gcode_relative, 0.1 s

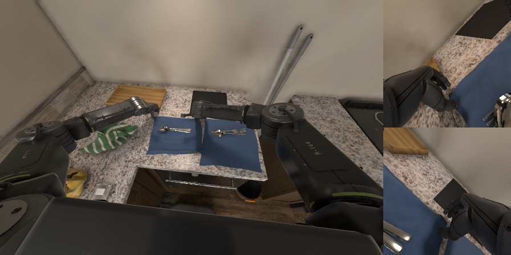R 609 28 961, 2 0 -100, 100 5 2, 30, tips 13 18 104, 17 61 105, 3 60 105, -10 61 102, -23 62 92. L 609 272 958, 3 0 -100, -99 10 -3, 32, tips 13 -17 105, 17 -61 106, 4 -62 106, -10 -62 102, -23 -64 92. Base. Head 6 54. Camera 128 9 1542, 58 6 -81, 10 -100 0

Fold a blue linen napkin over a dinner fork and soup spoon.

T1 G91 G1 X0.0 Y0.0 Z0.0 A0.0 B0.0 C0.0 S30.0
T2 G91 G1 X0.1 Y0.5 Z0.0 A0.2 B0.1 C0.0 S16.3
T2 M100 (middle) 0.0 1.1 0.4
